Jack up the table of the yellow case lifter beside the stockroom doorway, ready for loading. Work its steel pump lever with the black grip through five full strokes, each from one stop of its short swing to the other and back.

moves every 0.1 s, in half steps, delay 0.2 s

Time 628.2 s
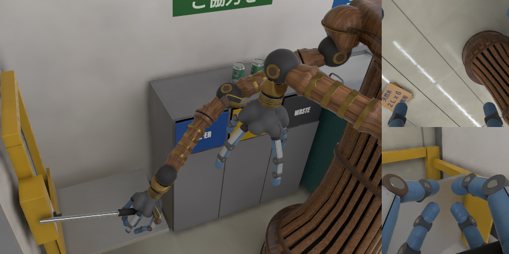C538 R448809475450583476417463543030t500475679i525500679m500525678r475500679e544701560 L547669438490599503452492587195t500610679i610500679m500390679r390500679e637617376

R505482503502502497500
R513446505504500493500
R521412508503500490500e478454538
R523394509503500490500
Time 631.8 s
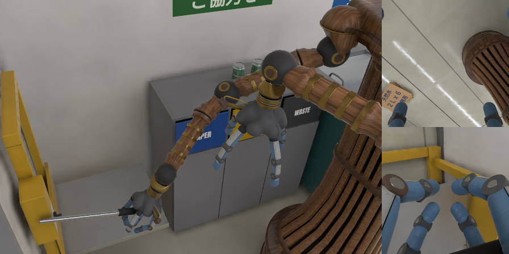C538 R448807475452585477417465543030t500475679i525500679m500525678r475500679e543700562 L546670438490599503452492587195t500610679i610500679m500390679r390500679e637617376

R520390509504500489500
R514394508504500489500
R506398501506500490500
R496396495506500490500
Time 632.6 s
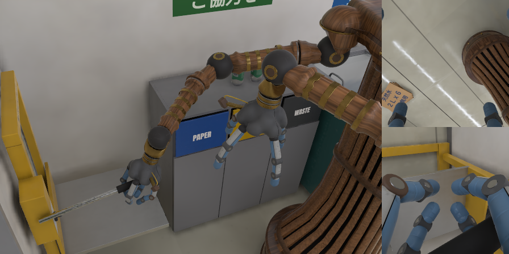C538 R452762476465592482412475541030t500475679i525500679m500525678r475500679e535673574 L546669438490599503452493587195t500610679i610500679m500390679r390500679e637617376

R490448494503500495500
R498486499501500498500
R507516504499500502500
R514548508497500505500
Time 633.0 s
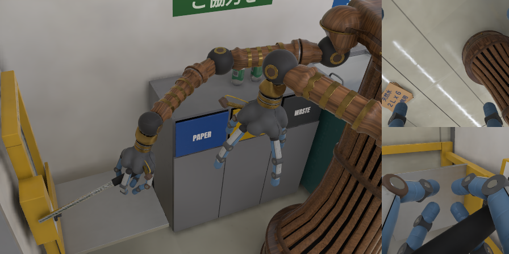C538 R449749475470594485411478540030t500475679i525500679m500525678r475500679e534665569 L546669438490599503452493587195t500610679i610500679m500390679r390500679e637617376

R517568510495500509500
R519600511496500511500
R515620506495500513500
R508626502494500515500
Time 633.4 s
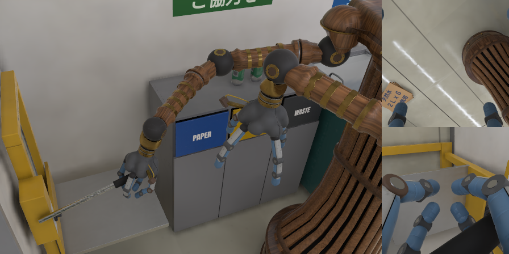C538 R452758476468593483412477541030t500475679i525500679m500525678r475500679e534669571 L547669438490599503452492587195t500610679i610500679m500390679r390500679e637617376

R502628501494500515500
R494626499494500515500
R486626496494502515500
R481620493495502513500
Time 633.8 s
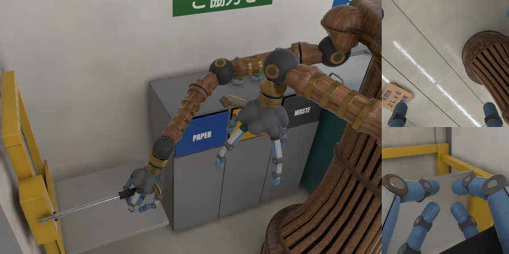C538 R454780477460590480414471541030t500475679i525500679m500525678r475500679e536681573 L547669438490599503452492587195t500610679i610500679m500390679r390500679e637617376

R477610491496500511500
R477590491497500510500
R479572492
R482554494500502504500
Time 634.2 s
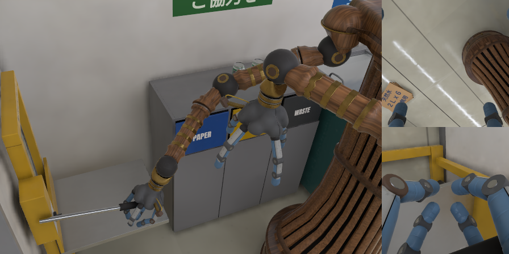C538 R451801476453585477416466543030t500475679i525500679m500525678r475500679e540694567 L547669438490599503452492587195t500610679i610500679m500390679r390500679e637617376

R484542495498502503500
R487534495
R490528497500500500500
R492522498
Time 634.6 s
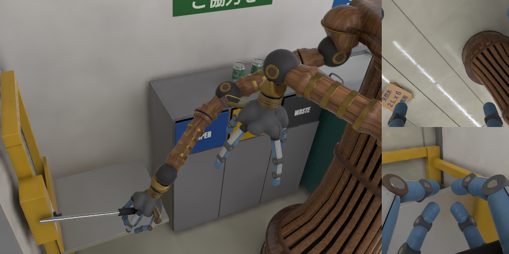C538 R448809475451584476418464543030t500475679i525500679m500525678r475500679e544700561 L547669438490599503452492587195t500610679i610500679m500390679r390500679e637617376

hold
hold
R497504501t500494500i505500500m500506500r495500500
R503482502502502497500t500489500i511500500m500512500r489500500
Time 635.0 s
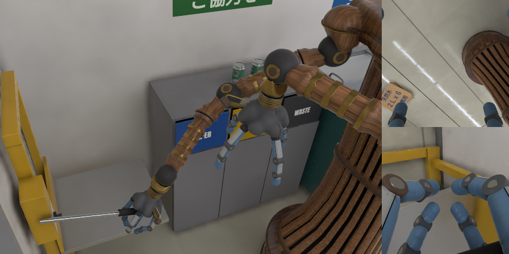C538 R448809475451584476417464543030t500475679i525500679m500525678r475500679e544701560 L547669438490599503452492587195t500610679i610500679m500390679r390500679e637617376

R513448505504502493500t500484500i516500500m500516501r484500500
R523414509505500491500t500482500i518500500m500518501r482500500
R523396511505500491500t500482499i519500500m500519500r481500500e478448538
R519392511504500489500t500482500i519500500m500519500r481500500
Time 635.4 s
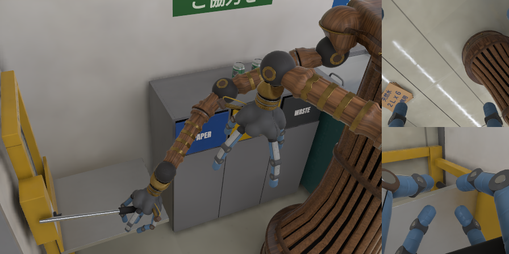C538 R449802475453586478416466543055t500462679i537500679m500537679r463500679e541697564 L545670438490599503452493587195t500610679i610500679m500390679r390500679e637617376

R512396507504500489500t500482500i519500500m500519500r481500500
R504398500504500489500t500487500i515500500m500515500r485500500
R498398496504500489500
R494398494504500489500
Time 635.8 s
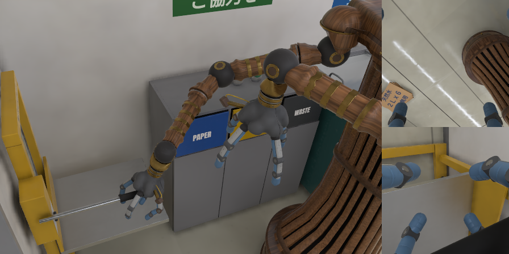C538 R453779477460589480414470542100t500440679i559500679m500559679r441500679e537684574 L547669438490599503452493587195t500610679i610500679m500390679r390500679e637617376

R492404493503500490500
R490414494504500493500
R487430495504500493500
R490444494
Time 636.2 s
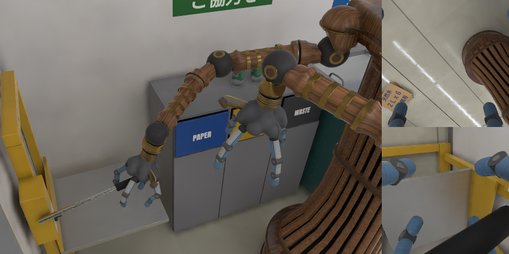C538 R452759476467593483412476541111t500435679i565500679m500565679r435500679e534671573 L546669438490599503452493587195t500610679i610500679m500390679r390500679e637617376

R497446498501500498500
R501436503
R508418507
R515406511
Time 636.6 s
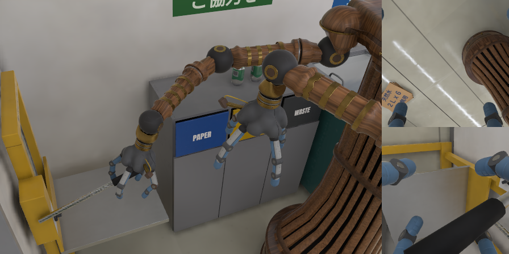C538 R450746475470594484411478540111t500435679i565500679m500565679r435500679e534664570 L546669438490599503452493587195t500610679i610500679m500390679r390500679e637617376

R521398515
R528396516
R536398518
R543404522
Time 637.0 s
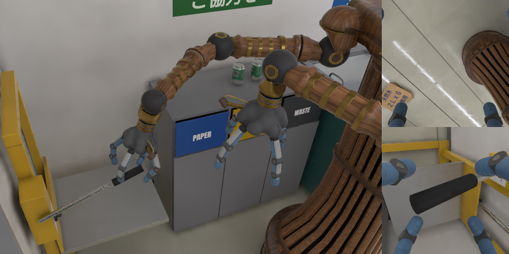C538 R453725478469594484411478541111t500435679i565500679m500565679r435500679e533653575 L546669438490599503452493587195t500610679i610500679m500390679r390500679e637617376

R547408523e505460531
R549418524
R544438521
R533456515
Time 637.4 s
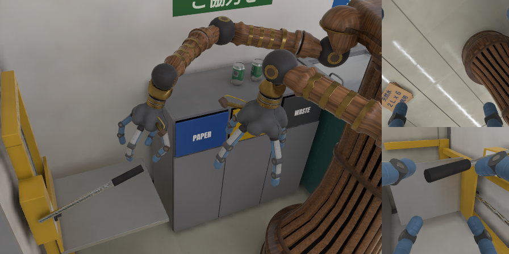C538 R462705482469594484411477541111t500435679i565500679m500565679r435500679e534641584 L546669438490599503452492587195t500610679i610500679m500390679r390500679e637617376

R518478508
hold
R502500501
hold
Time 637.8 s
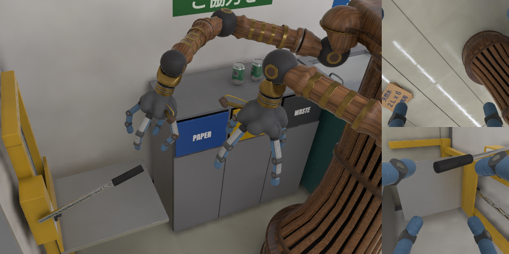C538 R468697485469594484411478540111t500435679i565500679m500565679r435500679e536635590 L546669438490599503452493587195t500610679i610500679m500390679r390500679e637617376

hold
hold
hold
hold
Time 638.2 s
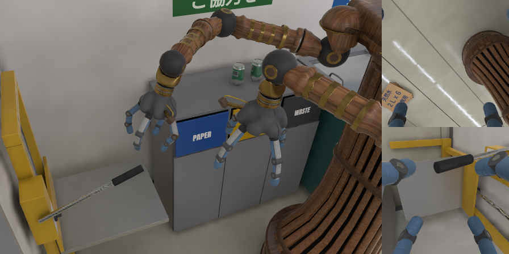C538 R468697485470594484411478540111t500435679i565500679m500565679r435500679e536635590 L546669438490599503452493587195t500610679i610500679m500390679r390500679e637617376

hold
hold
hold
hold
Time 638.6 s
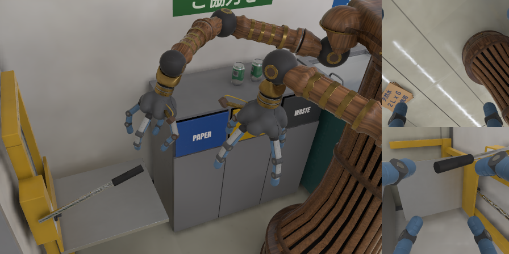C538 R468697485470594484411478540111t500435679i565500679m500565679r435500679e536635590 L546669438490599503452493587195t500610679i610500679m500390679r390500679e637617376

hold
hold
hold
